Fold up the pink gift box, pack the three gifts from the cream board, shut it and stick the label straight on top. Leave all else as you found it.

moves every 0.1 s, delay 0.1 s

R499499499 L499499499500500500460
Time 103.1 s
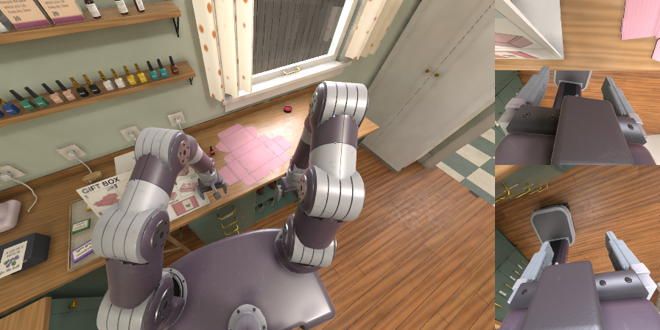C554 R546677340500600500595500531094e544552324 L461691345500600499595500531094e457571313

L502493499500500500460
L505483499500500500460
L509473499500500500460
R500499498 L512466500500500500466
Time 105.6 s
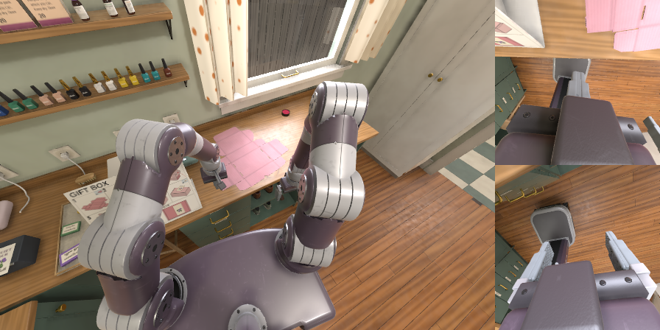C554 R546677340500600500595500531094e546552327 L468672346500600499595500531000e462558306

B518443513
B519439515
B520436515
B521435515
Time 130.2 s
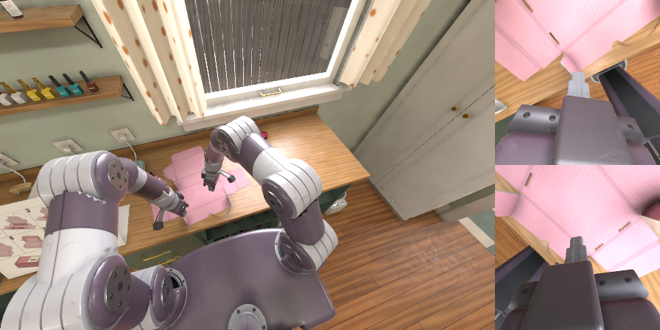C554 R457685350480597489518515597000e497575325 L433683318507600503593495464000e437561288

R495502499501494502540 L500500499500507501540
R488504499502489503540 L499500499500513502540
R484505499503487504540 L498501500500516502540
R483505499503485505540 L498501500500517502538
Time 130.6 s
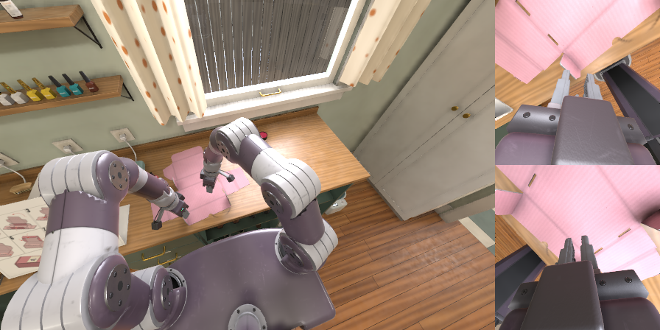C554 R455686351479597488510514599031e496577325 L433683318506600502589496455040e437562289

R484505500503485505540 L498500500500517502500
R484505500503485505517 L498500500500518502500
R483504499503486505500 L498500500500518502500
R483505499503485505500 L498500500500517502500
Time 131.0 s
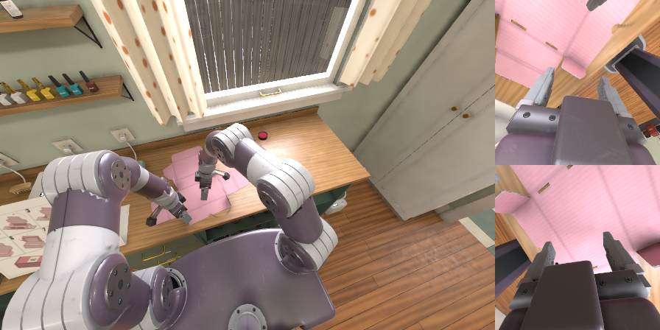C554 R447689351475596487486509599086e493581325 L432684318504600501574498433078e437562289

R484505499504485506500 L498500500500517502500
R484505499503486506500 L498501500500517502500
R487506499502488504500 L499504500500514502500
R490507499502491503500 L499508500500511502500
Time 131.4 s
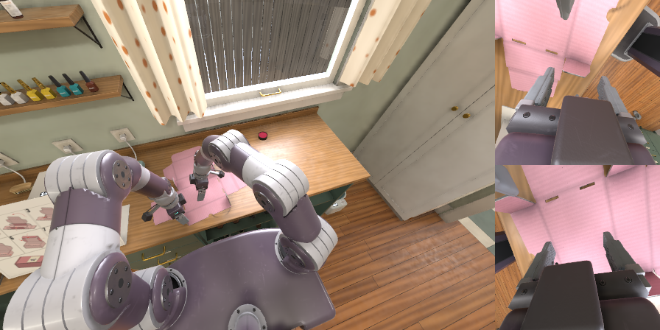C554 R439692350471595486463503593086e490587325 L431684319501600500553500415078e437563290

R495510500 L500515500500506501500
R499513500501499501500 L501521500
R501512500 L501521500
R501510499 L500516499
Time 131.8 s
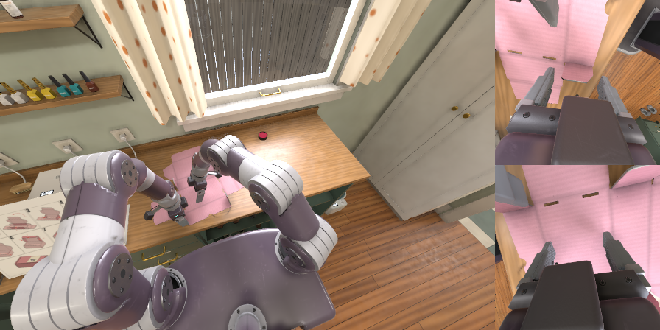C554 R436696350470594485455500589086e488592326 L430691319500600500544500410078e437568294

R502508499 L500510499
R501507499 L501506499
R501507499 L501504500
R501510499 L501504500
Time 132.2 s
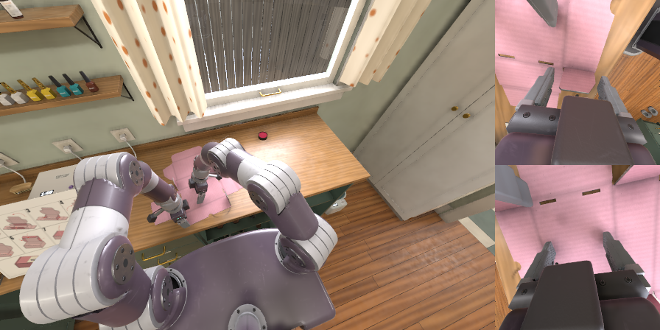C554 R436700351469594485455500590086e488595327 L430697319500600500544500410078e436573297

L500503501
R501511499
hold
hold
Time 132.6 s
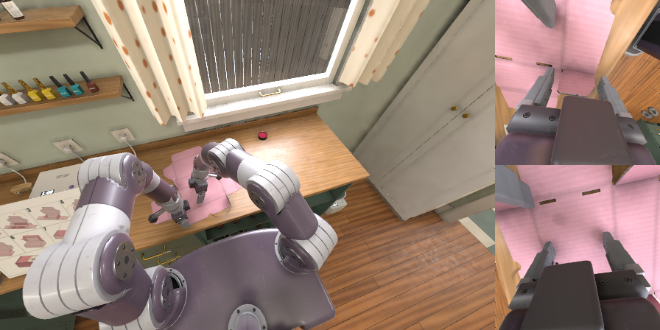C554 R436700352469594485455500590086e487595328 L430698320500600500544500410078e435574299

hold
hold
L499500502
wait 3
L498498505
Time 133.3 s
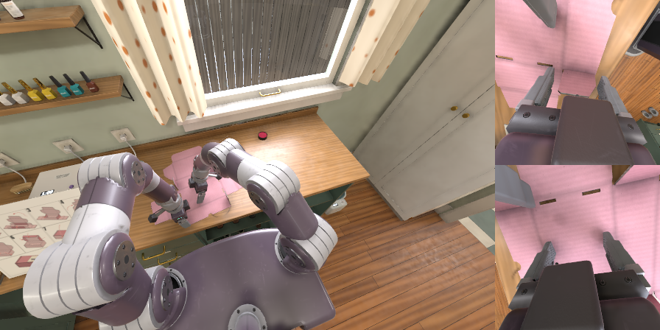C554 R436700351469594485455500590086e487595328 L430698320500600500544500410078e435574299

L497496508
L496492509
L496488510
L494486514
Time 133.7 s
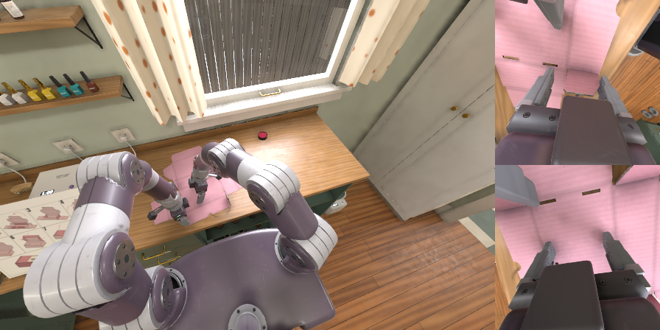C554 R436700351469594485455500590086e487595328 L429696322500600500544500410079e435573299

L491485519
R499501502 L499501502500500500500
L503507494
hold
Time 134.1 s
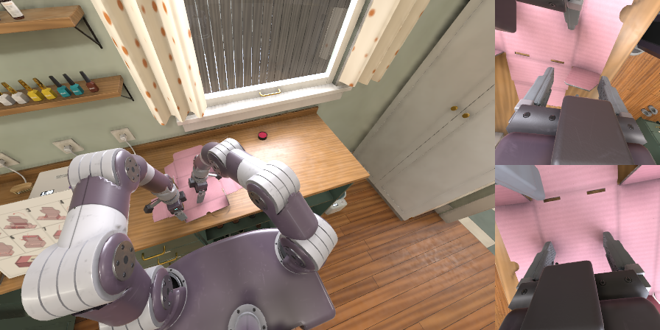C554 R436699352470594485456500590086e487595327 L427692325500600499544499410078e435571298

hold
hold
hold
R501499498500501500500 L500502496500502500500
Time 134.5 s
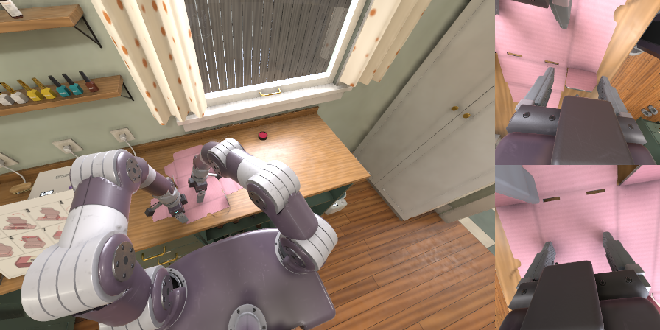C554 R436699352469594485456499590086e488595327 L428693323500600499544499410078e435571297

R500498499500502500500 L500505493501504500500
R499499501499503500500 L500509493501503500500
R499501503499503500500 L501511496
R500503502500502500500 L501508498
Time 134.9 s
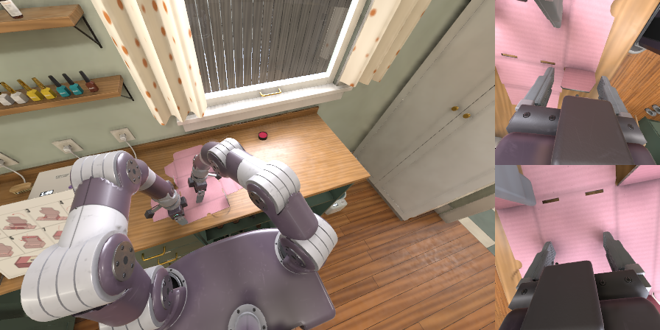C554 R435699352469594486458500591086e488595327 L428696321500600500541500409078e435572297

R501505500
R501507499
R501509499
hold
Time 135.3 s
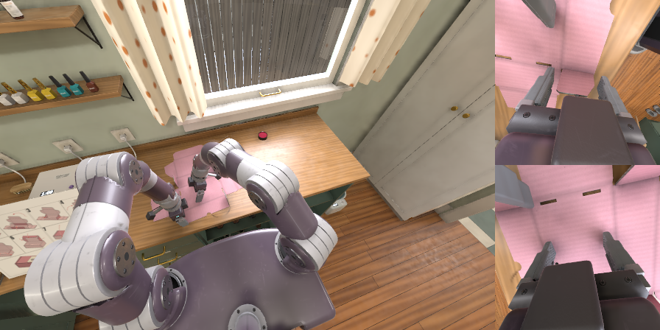C554 R435700353469594486459500591086e487596328 L428698321500600500541500409078e434574299

hold
L499500504
L498499506500501500500
L497497507
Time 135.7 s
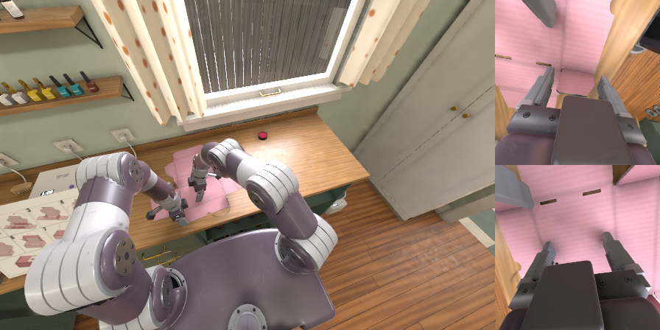C554 R435700353469594486459500591086e487596328 L427698322500600500541500409078e434574300

L498494506
L498493505
L498493505
L497492508
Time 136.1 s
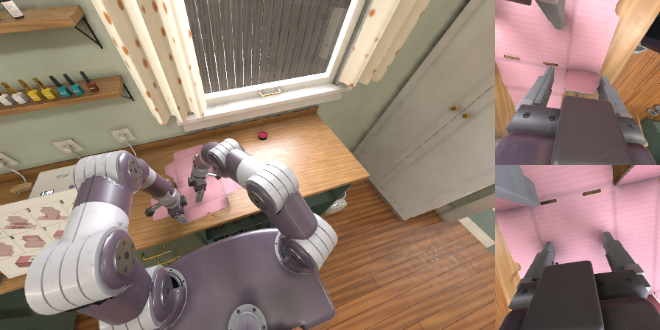C554 R435700353469594486459500591086e487596328 L426696324500600500540500408078e433573299

L496491510
L495490512
L494490515
L492490520
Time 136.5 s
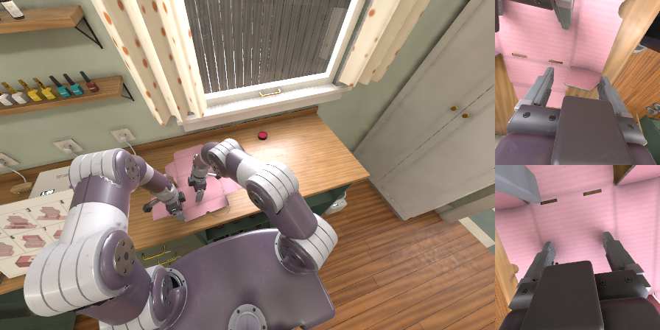C554 R434700354468594487460500592086e487596328 L425692327500600499540499408079e433571299

L490491524
L489494527
L488497528
L489502525
